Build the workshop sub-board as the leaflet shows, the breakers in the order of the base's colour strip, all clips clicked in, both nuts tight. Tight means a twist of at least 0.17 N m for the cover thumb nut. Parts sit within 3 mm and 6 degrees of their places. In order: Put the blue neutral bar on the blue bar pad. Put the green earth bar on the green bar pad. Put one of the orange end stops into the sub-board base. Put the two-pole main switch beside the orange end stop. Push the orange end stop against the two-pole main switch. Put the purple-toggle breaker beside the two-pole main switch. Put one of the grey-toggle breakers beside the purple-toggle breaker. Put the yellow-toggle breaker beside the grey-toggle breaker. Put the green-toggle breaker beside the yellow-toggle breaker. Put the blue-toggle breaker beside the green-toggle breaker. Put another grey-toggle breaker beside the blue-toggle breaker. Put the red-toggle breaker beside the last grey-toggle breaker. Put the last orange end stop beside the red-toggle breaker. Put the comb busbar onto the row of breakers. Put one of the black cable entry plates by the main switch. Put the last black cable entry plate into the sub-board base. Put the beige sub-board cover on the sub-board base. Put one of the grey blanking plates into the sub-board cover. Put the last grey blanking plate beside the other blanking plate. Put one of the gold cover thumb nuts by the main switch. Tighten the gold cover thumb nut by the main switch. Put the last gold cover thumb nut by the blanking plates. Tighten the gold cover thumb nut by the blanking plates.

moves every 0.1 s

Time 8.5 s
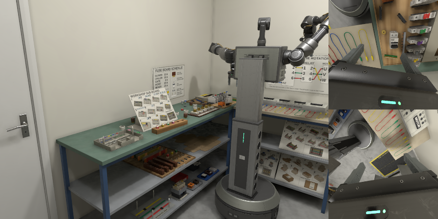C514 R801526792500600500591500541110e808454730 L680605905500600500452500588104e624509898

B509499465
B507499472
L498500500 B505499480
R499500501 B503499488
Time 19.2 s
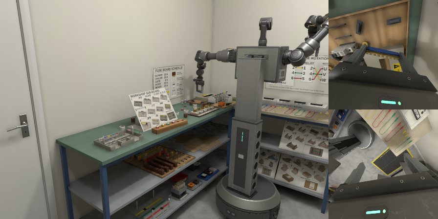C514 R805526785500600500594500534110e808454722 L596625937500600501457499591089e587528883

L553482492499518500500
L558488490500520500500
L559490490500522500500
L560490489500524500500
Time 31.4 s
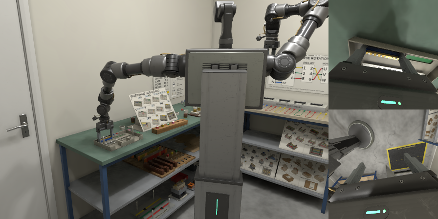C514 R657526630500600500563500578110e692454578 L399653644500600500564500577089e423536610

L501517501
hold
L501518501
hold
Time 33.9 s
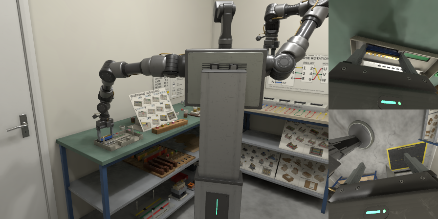C514 R656526631500600500563500578110e692454578 L399650644500600499564500577089e422534608

L500502498
L499506496
L499509496
L500510498501500501500
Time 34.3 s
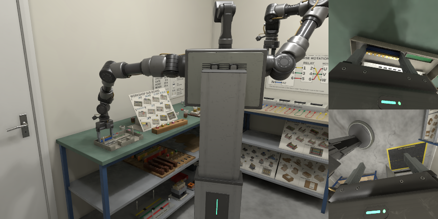C514 R656526631500600500563500578110e692454578 L399652643500600500564500577089e422535608

L500512499
L500514498
L500517498
L500521498
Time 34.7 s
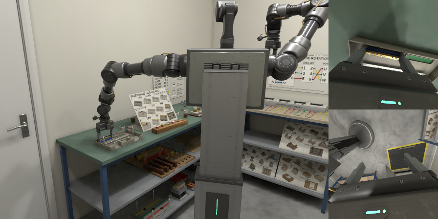C514 R658526630499600500563500578110e692454578 L399653644498600502564500577089e423536610

hold
L500522498
hold
hold
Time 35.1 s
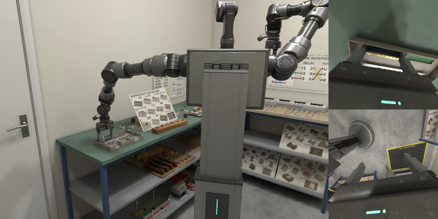C514 R658526630499600500563500578110e692454578 L399653644499600501564500577089e423536610

hold
L500517498
L500512498
L500505498
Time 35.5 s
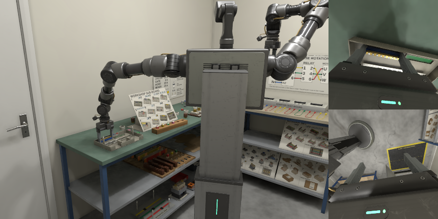C514 R657526630500600500563500578110e692454578 L399653644499600501564500577089e422536609

L500498498
L500493498
L500490498
hold
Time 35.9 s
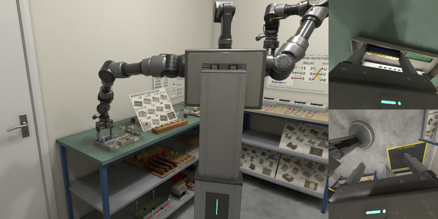C514 R656526631500600500563500578110e691454578 L399651643499600500564500577089e421534607

hold
hold
hold
hold
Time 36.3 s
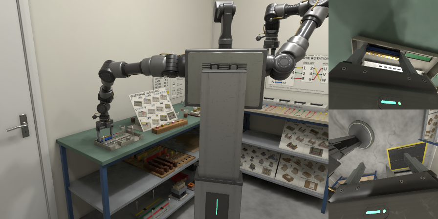C514 R656526631500600500563500578110e692454578 L399651643499600500564500577089e421534607

hold
hold
hold
hold
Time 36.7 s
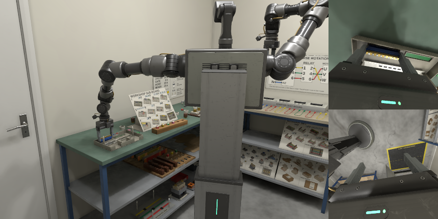C514 R657526631500600500563500578110e692454578 L399651643499600500564500577089e421534607

L501503500
L502506501
L502509500
L501510500
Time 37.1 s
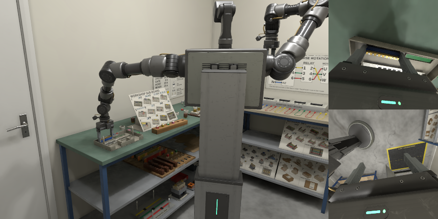C514 R656526631500600500563500578110e692454578 L399653643499600500564500577089e422535608

L502513499
L501515499
L501519499
L501522499499501499500
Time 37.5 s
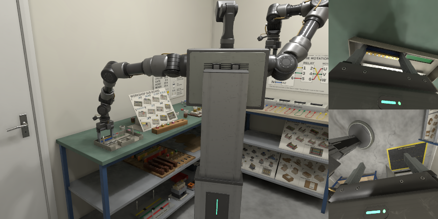C514 R658526630499600500563500578110e692454578 L399653643498600502564500577089e423536609

L501523499
hold
hold
hold
L501518499
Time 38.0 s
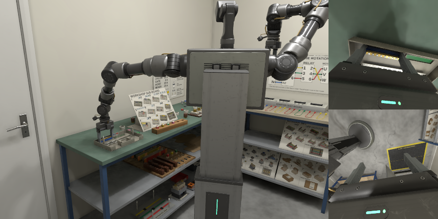C514 R658526630499600500563500578110e692454578 L399653643499600501564500577089e423537610

L501513499
L501506499
L501498499
L501494499
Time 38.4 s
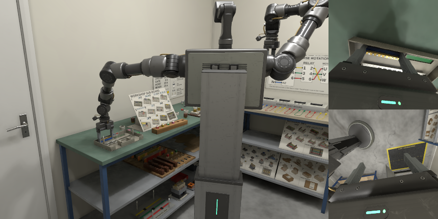C514 R657526631500600500563500578110e692454578 L399653643500600500564500577089e422535608

L501491499
L502492499
hold
hold
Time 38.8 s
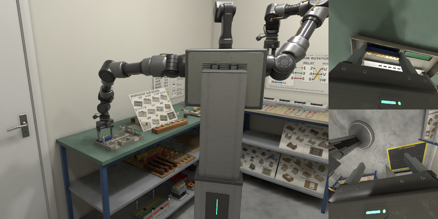C514 R657526631500600500563500578110e692454578 L400651643499600500565500576089e421534606

hold
hold
hold
hold
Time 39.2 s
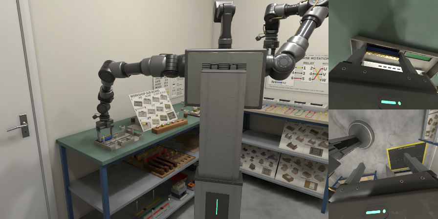C514 R656526631500600500563500578110e692454578 L400651643500600500565500576089e421534606

hold
L500500500
L499502500
L499505499500499500500
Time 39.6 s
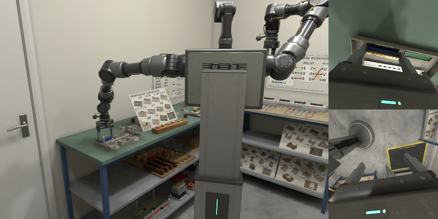C514 R656526631500600500563500578110e692454578 L400651643500600500565500576089e421534607

L499508498
L500510499
L500511499
L500515498
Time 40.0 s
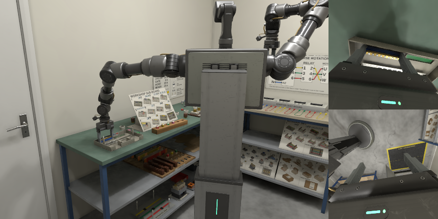C514 R657526631500600500563500578110e692454578 L399653643499600500564500577089e422535608

L500518498
L500522498
L500523498
L500524498
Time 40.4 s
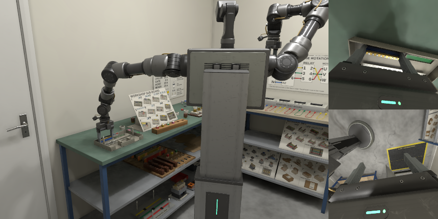C514 R659526630499600500563501578110e692454578 L399653643499600501564500577089e423537610

hold
hold
hold
L500519498
L500513498
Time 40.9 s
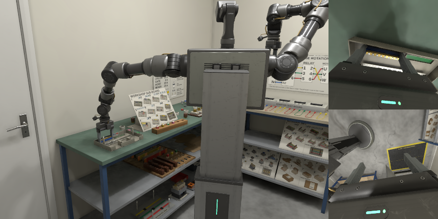C514 R658526630499600500563501578110e692454578 L399653643499600501564500577089e423537609

L500506498
L500499498
L500494498
L500491498
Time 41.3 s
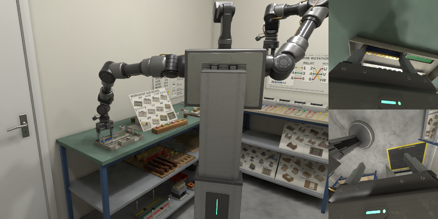C514 R656526631500600500563500578110e691454578 L399653643500600500564500577089e421535607

hold
hold
hold
hold
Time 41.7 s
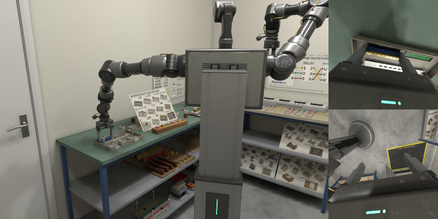C514 R657526631500600500563500578110e692454578 L399651643499600500564500577089e421534606

hold
L500499500
hold
hold
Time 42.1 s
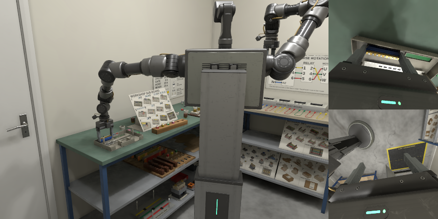C514 R656526631500600500563500578110e692454578 L399651643500600500564500577089e421534606

hold
L501502501
L501505501
L501506501
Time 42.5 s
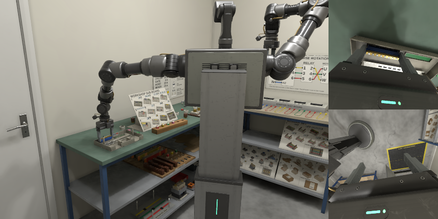C514 R656526631500600500563500578110e692454578 L399652643500600500564500577089e421534607

L500505500500500500510
L501503500499500500508
hold
L500500500
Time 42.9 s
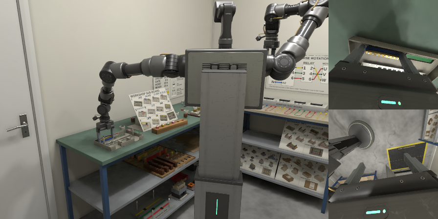C514 R656526631500600500563500578110e692454578 L400653643500600499564501577097e422535608

hold
L500498500
L500497500500500500460
L500497500501500500460
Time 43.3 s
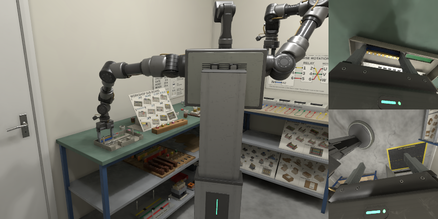C514 R656526631500600500563500578110e692454578 L399652643500600499564501577089e422535608

L500499500501500500490
L500500500500500500490
L501500500500500500490
hold
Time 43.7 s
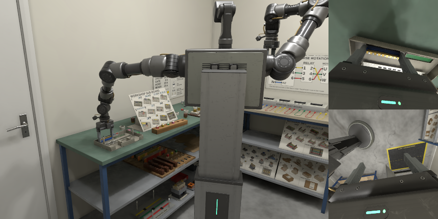C514 R656526631500600500563500578110e692454578 L400652643500600500564500577089e422535608

hold
hold
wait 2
L500504500
L500509500
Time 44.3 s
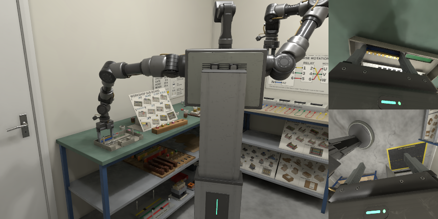C514 R656526631500600500563500578110e692454578 L400653643500600500564500577089e422535608

L500512499
L500514500
L500515500
hold
